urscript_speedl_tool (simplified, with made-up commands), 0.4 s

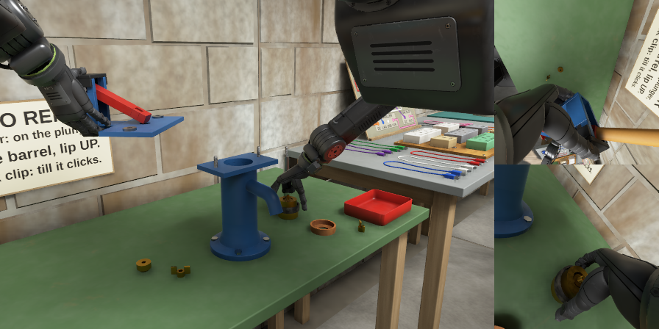R 103 378 948, 0 100 0, -88 0 48, 78, tips 12 -6 104, 20 85 105, 6 85 105, -8 34 55, -18 33 50. L -280 65 665, 15 7 99, -9 -99 8, 81, tips 13 10 103, 19 -95 102, 4 -94 105, -9 -96 100, -24 -82 89. Base. Camera 414, -1 27 96, 100 2 0

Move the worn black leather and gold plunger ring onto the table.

right: speedl(in_tool([0.000, 0.001, 0.002, 0.00, 0.00, 0.00]), a=5)
right: rq_move(31)
right: set_thumb([0.000, 0.014, 0.001])
right: set_index([0.000, -0.012, 0.000])
right: set_middle([0.000, -0.010, 0.000])
right: set_ring([0.000, 0.000, 0.000])
right: set_little([0.000, 0.000, 0.000])
left: speedl(in_tool([0.000, 0.000, 0.000, 0.00, 0.00, 0.00]), a=5)
left: rq_move(11)
left: set_thumb([0.000, 0.000, 0.000])
left: set_index([0.000, 0.000, 0.000])
left: set_middle([0.000, 0.000, 0.000])
left: set_ring([0.000, 0.000, 0.000])
left: set_little([0.000, 0.000, 0.000])
set_base([0.000, 0.000, 0.000])
